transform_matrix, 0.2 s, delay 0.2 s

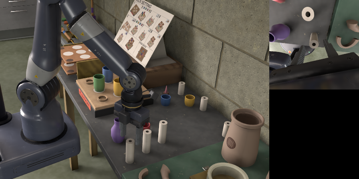R 274 -244 106, 0 0 -100, 30 -95 0, 55. Base. Camera -187 -949 760, 48 72 -49, 84 -54 3
matrix: 0.955 0.297 -0.005 0.274 0.297 -0.955 0.002 -0.244 -0.004 -0.003 -1.000 0.106; gripper: 0.055
base: 0.000 0.000 0.000

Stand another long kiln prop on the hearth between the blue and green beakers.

matrix: 0.955 0.297 0.003 0.275 0.297 -0.955 0.005 -0.244 0.004 -0.004 -1.000 0.066; gripper: 0.025
